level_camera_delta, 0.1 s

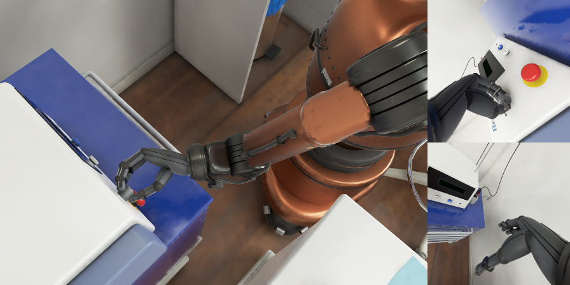R -54 475 566, 0 100 0, -100 0 -3, 81, tips 13 -10 103, 18 89 104, 3 90 105, -11 90 102. L -93 681 219, -68 18 -71, 73 6 -68, 14, tips 13 -24 104, 18 -52 105, 3 -50 105, -10 -45 102. Camera 1671, 8 90 42, 100 -8 0

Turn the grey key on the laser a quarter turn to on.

R500500500 L500500500484504485486t501491498i500509497m500502499r500500500
